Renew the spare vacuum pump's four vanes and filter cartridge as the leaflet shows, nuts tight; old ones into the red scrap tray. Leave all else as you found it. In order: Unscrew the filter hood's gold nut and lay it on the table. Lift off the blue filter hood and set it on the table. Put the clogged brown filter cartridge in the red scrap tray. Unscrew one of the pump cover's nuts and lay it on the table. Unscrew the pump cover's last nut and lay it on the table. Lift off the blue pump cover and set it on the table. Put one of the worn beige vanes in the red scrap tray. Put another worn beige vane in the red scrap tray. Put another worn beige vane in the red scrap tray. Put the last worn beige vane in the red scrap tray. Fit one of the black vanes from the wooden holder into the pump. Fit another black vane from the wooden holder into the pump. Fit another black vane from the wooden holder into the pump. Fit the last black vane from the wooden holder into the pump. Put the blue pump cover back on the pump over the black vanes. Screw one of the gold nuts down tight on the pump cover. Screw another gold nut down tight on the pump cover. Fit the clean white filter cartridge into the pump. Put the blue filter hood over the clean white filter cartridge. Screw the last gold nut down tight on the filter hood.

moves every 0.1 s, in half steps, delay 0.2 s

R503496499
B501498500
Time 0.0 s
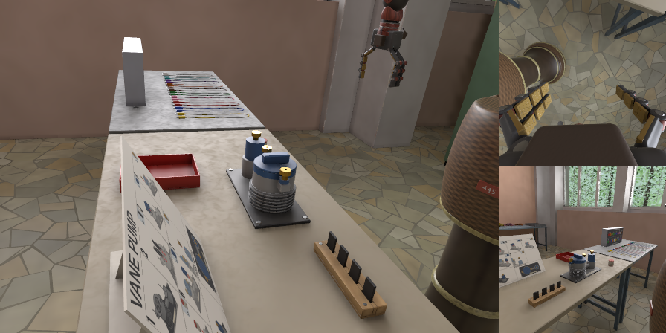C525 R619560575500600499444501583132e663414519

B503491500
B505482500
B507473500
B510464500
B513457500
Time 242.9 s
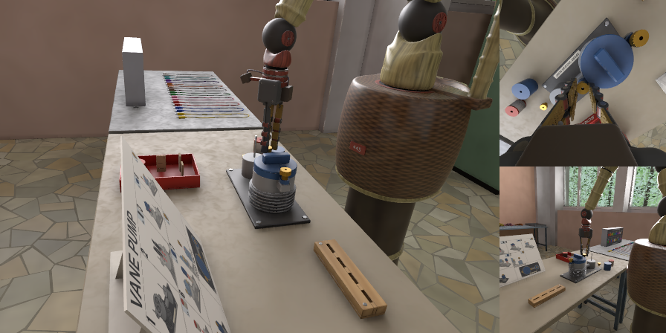C525 R519588477500600500456500410024e568429502

R501496503498612499500
R501496503498614499500
R501496503498612499500
R503496503498612499500
R503496503500612500500
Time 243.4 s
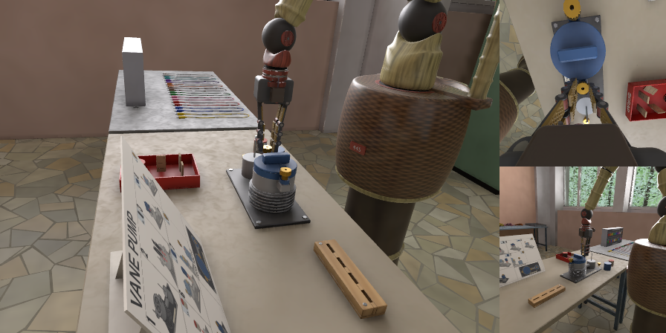C525 R519588477500600500400500490024e568429503

R503496503500612500500
R503496503498612499500
R503496503498612499500
R503496503498612499500
R503496503498612499500
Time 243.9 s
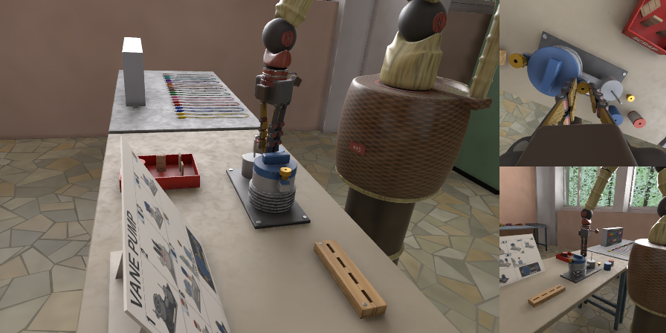C525 R519588477500600500440500580024e568429503

R504496501498612499500
R504496501498612499500
R504496501496612499500
R504496501496614499500
R504496501498614499500
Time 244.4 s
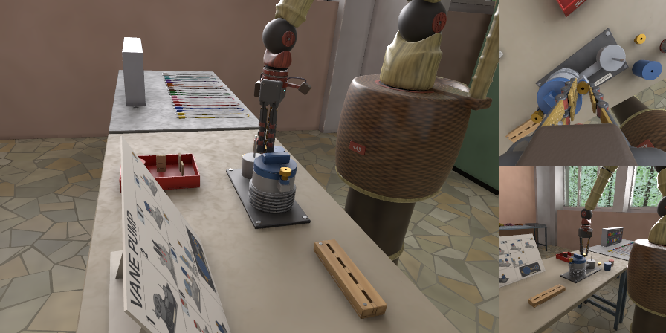C525 R519588477499600501538500593024e568429502

R504496501498612499500
R504496501498612499500
R504496501498614499500
R504496501498614499500
R502496501500616500500
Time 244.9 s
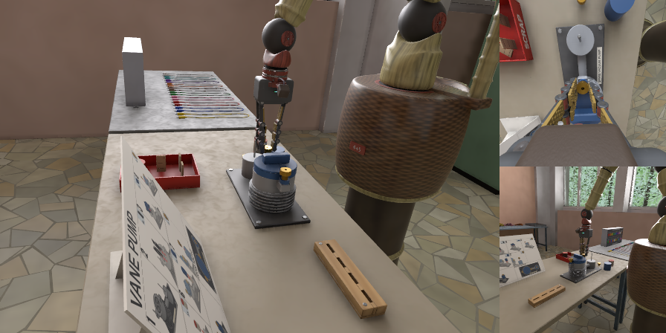C525 R519588477500600500599500516025e568429502

R502496501500606500500
R501496503500568500500
hold
hold
R505496504500504500500
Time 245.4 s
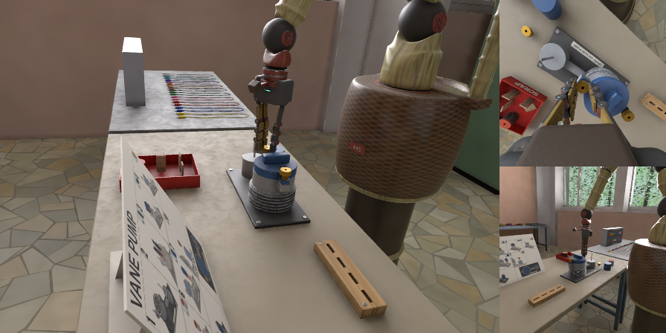C525 R519588477500600500580500440025e568428502

hold
hold
R503496503501502498519
hold
hold
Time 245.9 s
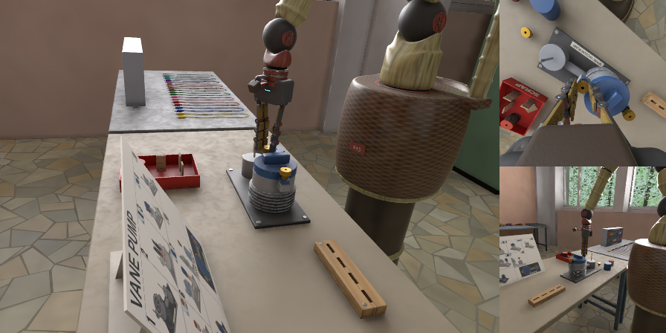C525 R519588477499600500579500439024e568428503

hold
hold
hold
R502494501
R502474501500496500500
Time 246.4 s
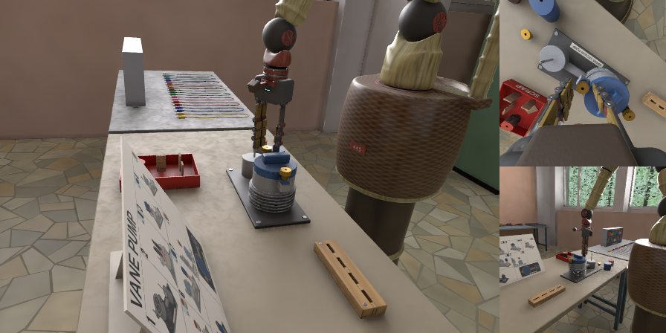C525 R519588477500600500579500438044e568428502

R502452507500490500525
R501442535499478502500
R503448570500466500500
R501474601500460500500
R497502617500458500500
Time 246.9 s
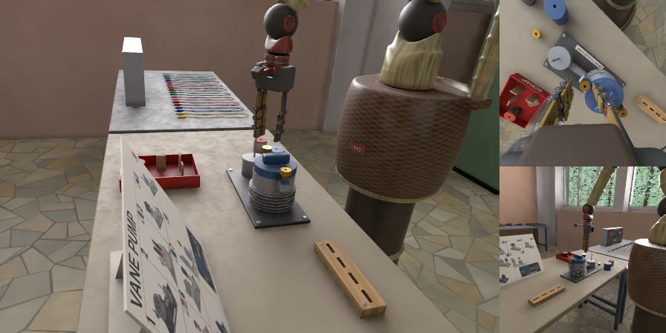C525 R519579481499600500585500448045e572423506

R498518626503456499500
R496518625503456499500
R501522625502458501500
R502530621502458501500
R501540618504456501500
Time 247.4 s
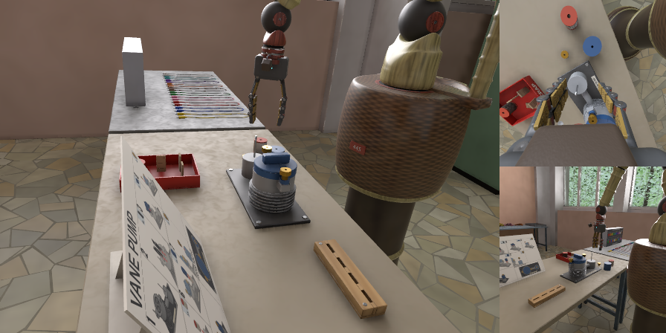C525 R519580512500600499599500485069e572421521

R501550614504456501500
R501560608504458501500
R501560601502460501500
R500548582502468501500
R504532557504476501500
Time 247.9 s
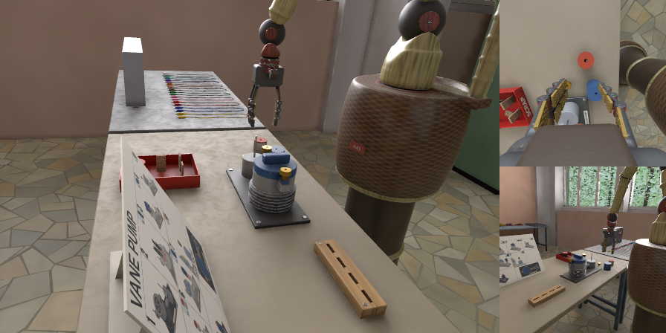C525 R519593542500600499597500523069e564428538

R504516527
R503504508
R500498500502500501500
hold
R502498501
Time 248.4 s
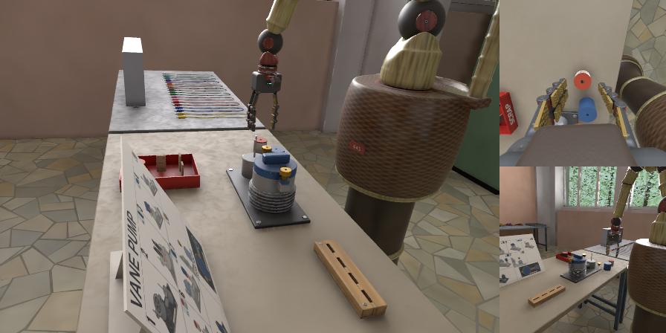C525 R519600552500600499593500537069e559434546

hold
hold
R503496497
hold
hold
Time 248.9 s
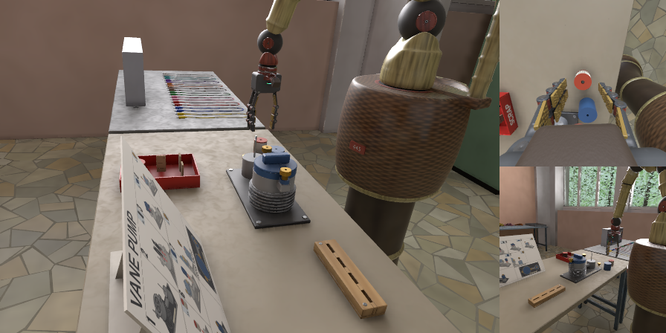C525 R518600553500600500593500537069e559434546

hold
R503514499
R503532499
R504550500
R503558499
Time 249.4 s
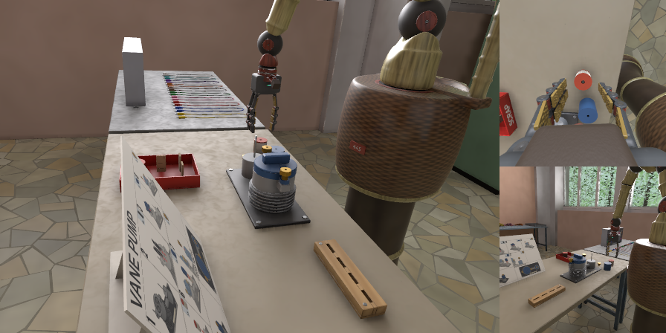C525 R519602552500600500593500537069e559435546

R504550500
R503532499
R503512499
R504502500
hold
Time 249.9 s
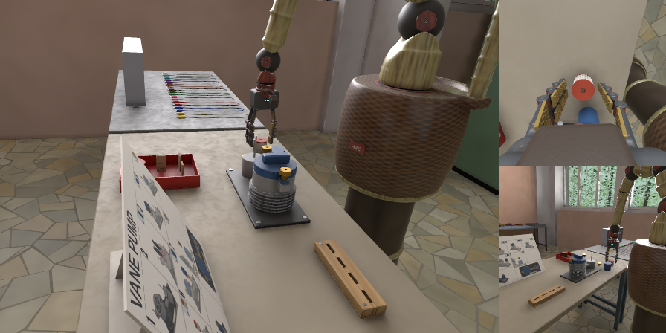C525 R518615552500600500593500537069e551445547

R503498499500500500473
hold
R502496501
hold
hold
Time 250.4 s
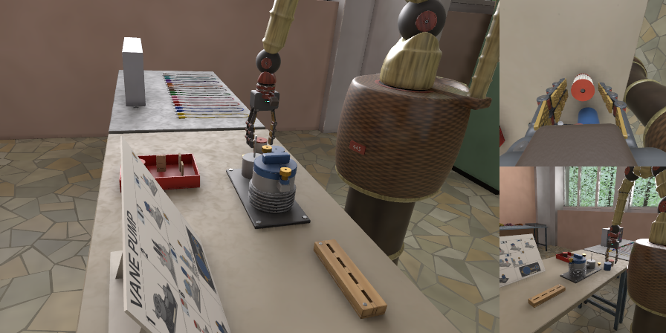C525 R519615552500600500593500537066e551446547

hold
hold
hold
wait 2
R503478497500496500500
R501454492500492500500
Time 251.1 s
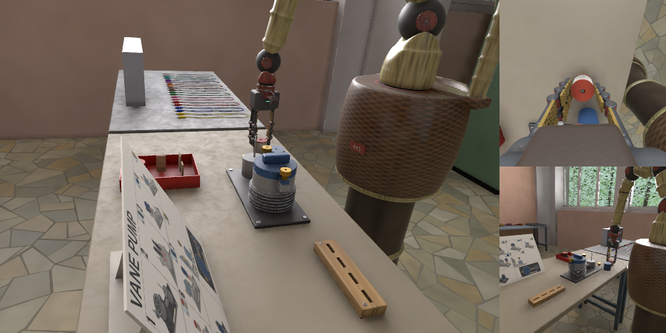C525 R519615552500600500593500537046e551446547

R499428474500486500500
R497412452500480500500
R494408433500476500500
R494410422500474500500
R491414419498474499500
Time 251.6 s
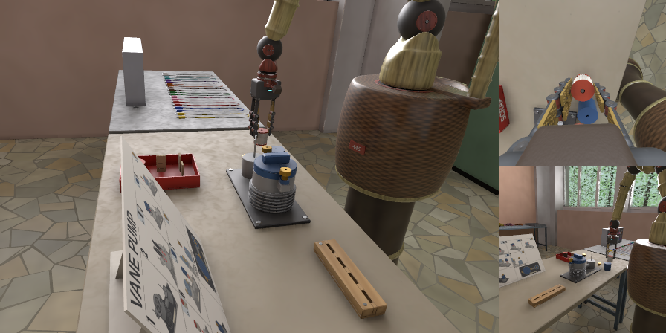C525 R518602547500600500589500546046e558435542

R490416417498474499500
R490428410498476499500
R492440400498476499500
R490462393498476499500
R487480394498476499500
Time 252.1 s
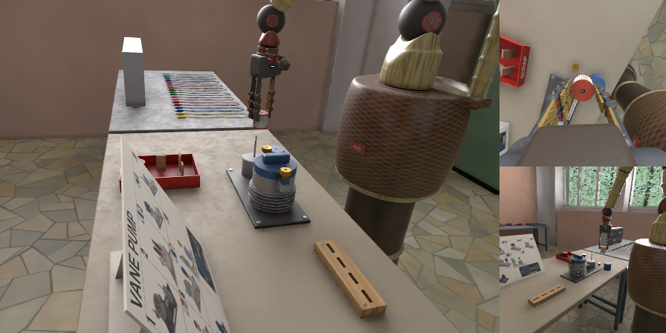C525 R515580526499600500576500565046e570421529

R489494412498480499500
R493498440498486499500
R499500470
hold
hold
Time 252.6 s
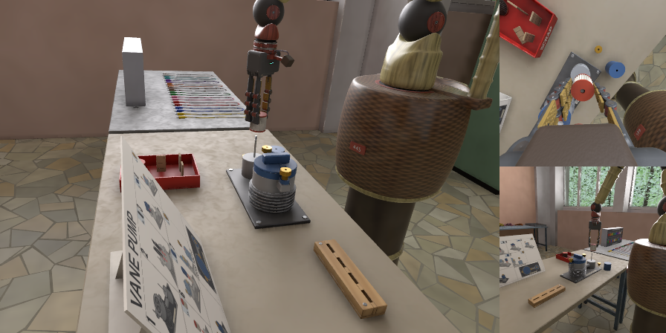C525 R512576502500600501562499578046e572420518

hold
hold
hold
hold
hold
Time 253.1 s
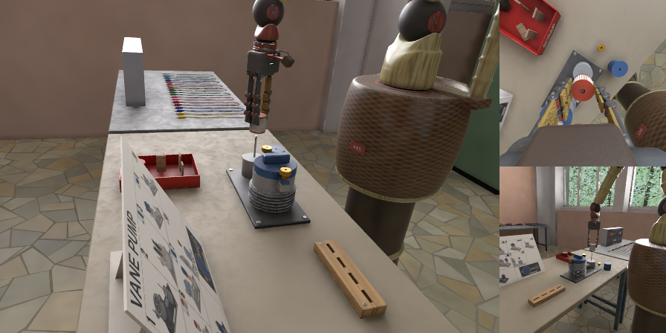C525 R512576501500600500562500579046e571421518

R502496501
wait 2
R502498501
R502504501
R501518503
R501524503
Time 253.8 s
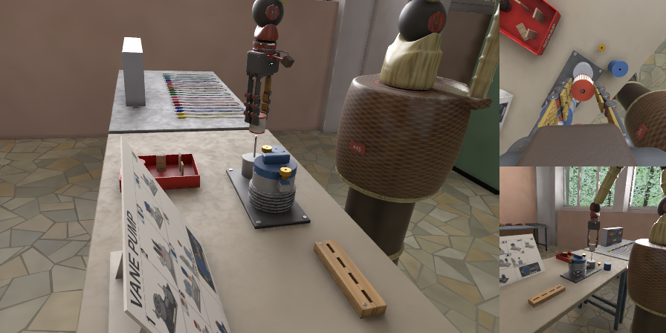C525 R512576501500600500562500579046e571421517

R501524503
R500514500
R502504501
hold
hold
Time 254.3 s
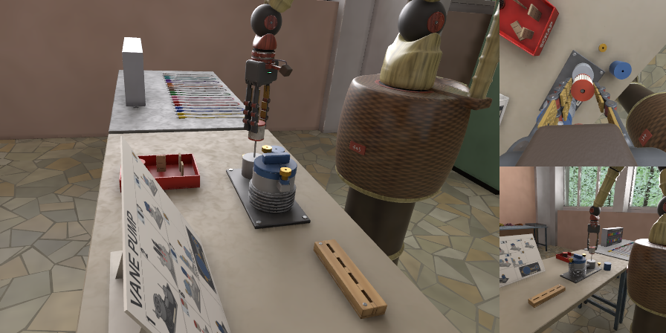C525 R512582501500600500562500579046e568424517

hold
R502514501
R502530501
R502544501
R500546500
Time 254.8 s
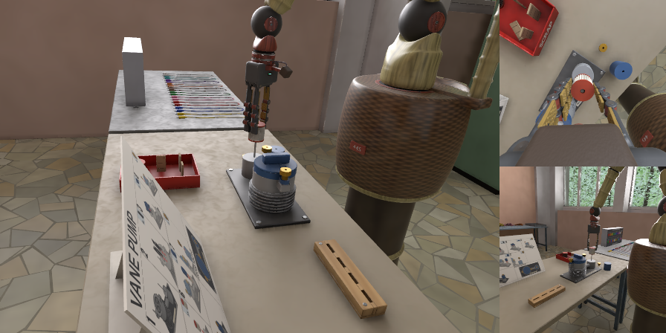C525 R512584501500600500562500579046e567425516

R504544501
R502534501
R502526501
R504520501
R504512501
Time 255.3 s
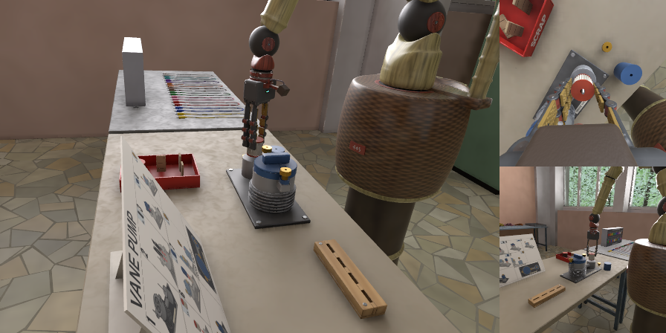C525 R512595501500600500562500579046e560433515

hold
hold
R503502499500500500521
hold
hold
hold
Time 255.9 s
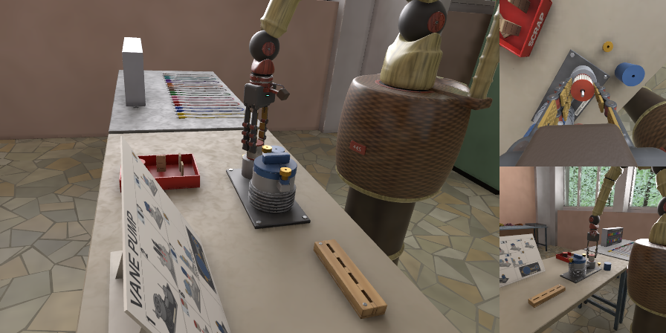C525 R512598501500600500562500579045e558435514

R502500501
hold
hold
hold
R502484501
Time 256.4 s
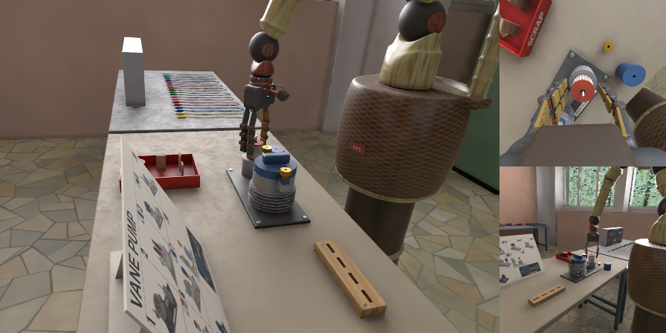C525 R512598501500600500562500579066e558435514

R500464500
R500444500500496500500
R504430501500490500500
R516432519500472500514
R535446548500448500500
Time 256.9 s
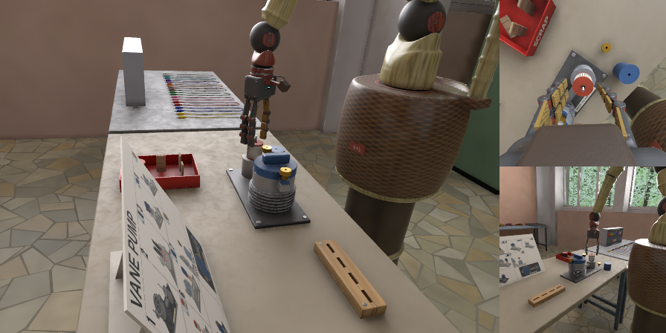C525 R512590501500600500560500580066e561431515

R555474575501430498500
R563504591503422499500
R561538590502422501500
R556564577502422501500
R542572557503432499500
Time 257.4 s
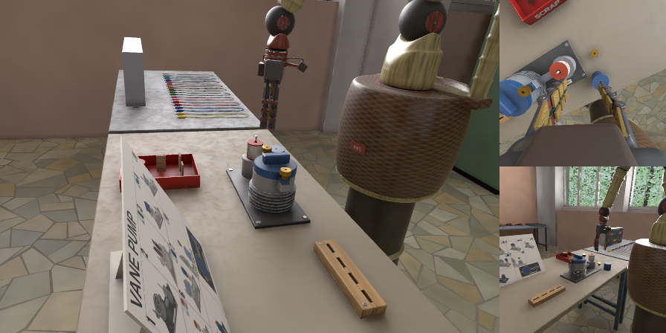C525 R523583517500600500509500600070e572421524

R529562537503448499500
R515540521502468501500
R510516508502486501500
hold
hold
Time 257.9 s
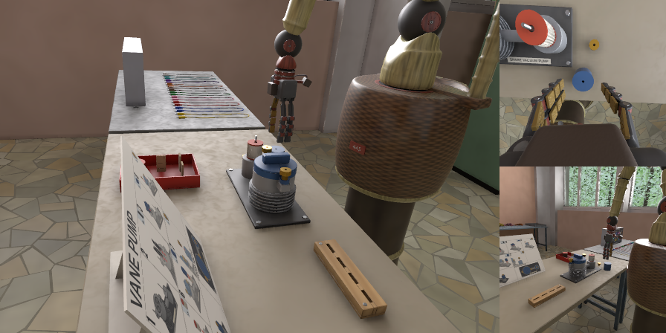C525 R531598529500600499463500593080e565429531

hold
hold
R502516501
R502536501
R502556501
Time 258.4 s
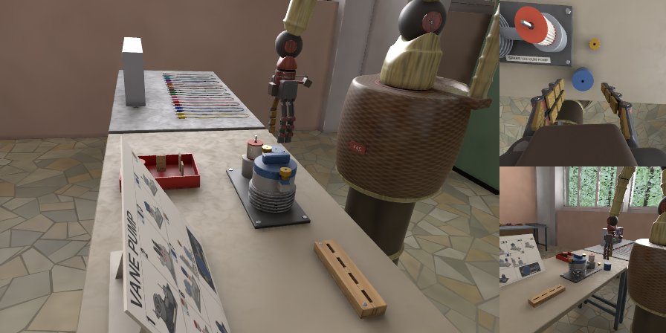C525 R531598529500600500462500593080e565429530

R498560499
R503554499
R503536499
R502516501
hold
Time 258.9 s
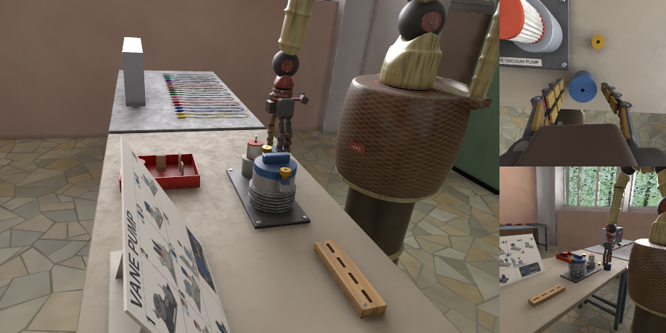C525 R531613528500600500463500593080e556441530

hold
R503496499500500500460
R503496499500500500460
R501496498500500500460
hold
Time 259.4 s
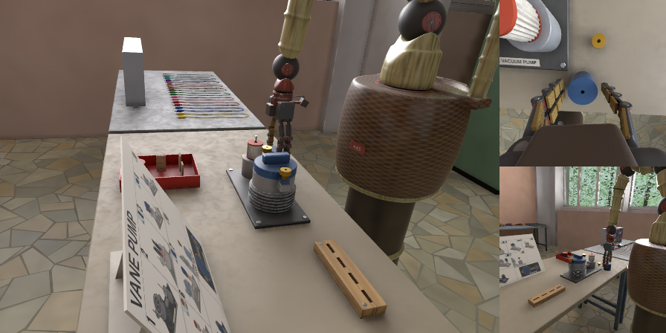C525 R531614529500600500463500593080e554443530

R502498501
R504498501499500502460
R502496501499500502460
R503496499500500500460
R503496499500500500490
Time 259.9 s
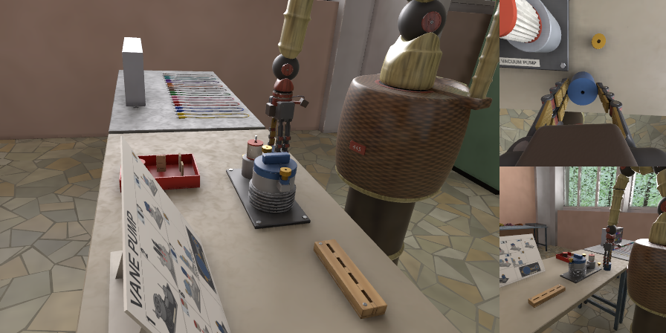C525 R531615529500600500463500593058e554443530

R503498499500500500490
R502496501500500500490
hold
hold
hold
hold
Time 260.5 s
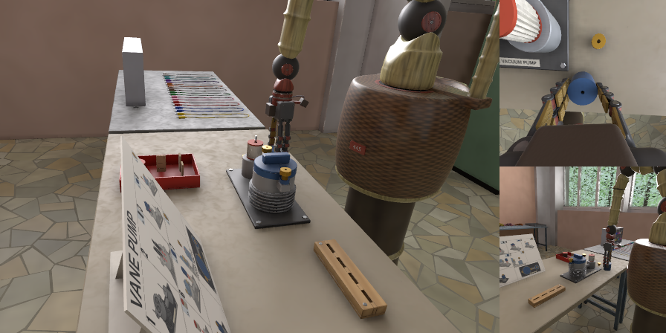C525 R531614529500600500463500593057e554443530

hold
hold
hold
R504496500
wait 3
R501474498500496500500
R500450496500490500500
R496420488500482500500
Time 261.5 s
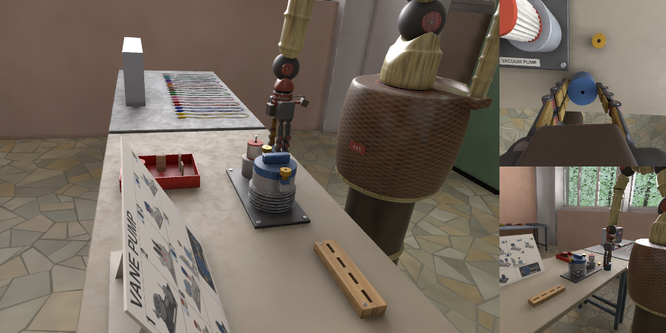C525 R531614529500600500462500593057e554443530

R491398479500476500500
R483386472500472500500
R479386466500470500500
R469396454501470498500
R457412438501470498500
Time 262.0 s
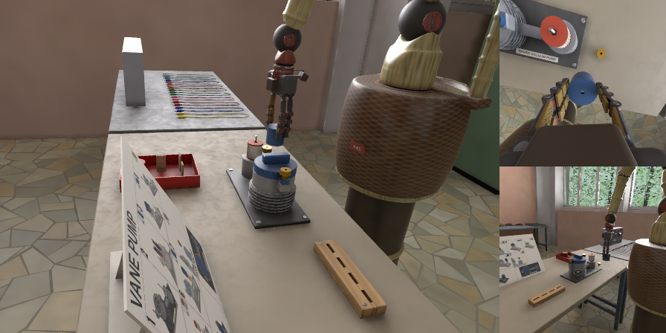C525 R528591524499600500445500583057e568427528

R447442421498470499500
R443472414498472499500
R451492427500478500500
R465498448499484502500
R486498475497490501500
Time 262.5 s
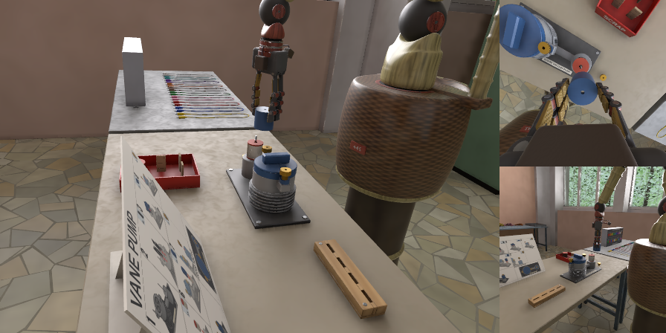C525 R517575508500600500426500568057e574419521

R498494493
hold
hold
hold
hold
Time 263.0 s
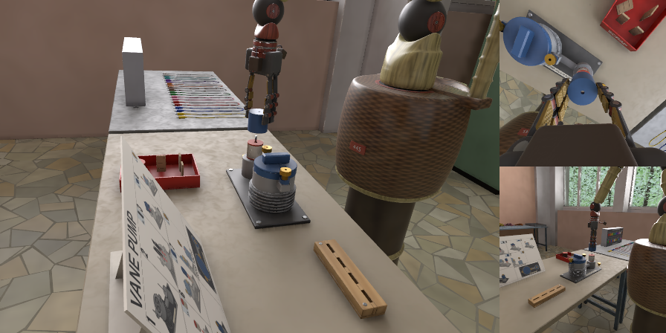C525 R512575501500600500421500561057e572420518

R500498500
R499498502
hold
hold
hold
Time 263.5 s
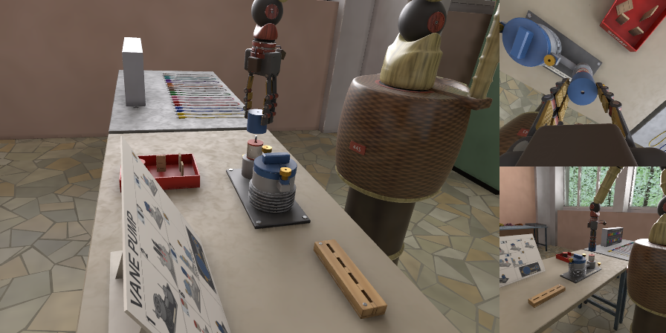C525 R512575501500600500421500561057e571421517

R504514501
R504530501
R504540501
R502538501
R502540501
R502538501
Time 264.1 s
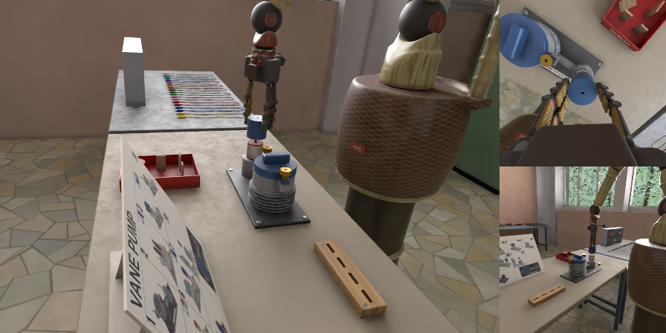C525 R512581501500600500421500562057e568424517

R504532501
R504526501
R502520501
R503518499
hold
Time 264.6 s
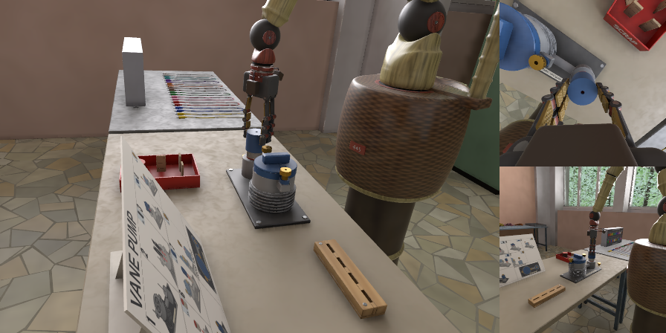C525 R512591501500600500421500562057e562430515

R502500501
hold
hold
hold
hold
hold
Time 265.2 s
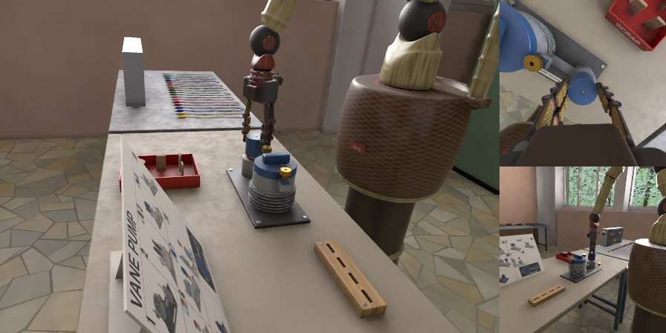C525 R512594501500600500421500562057e560432515

R504496501
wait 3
R502508501
R502518501
R504516501
hold
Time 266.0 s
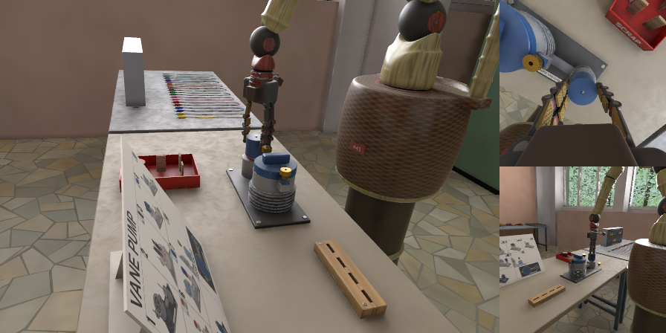C525 R512596501500600500421500562057e560433515

hold
hold
R502498501500500500521
hold
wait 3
R503496499
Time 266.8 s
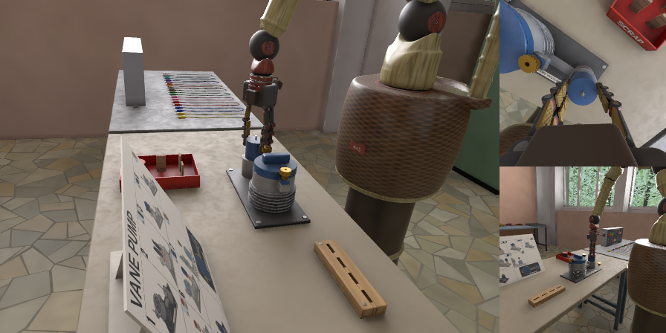C525 R512597501500600500421501561057e558434514

hold
R502496501
R502484501
R502464501
R502442501500496500500
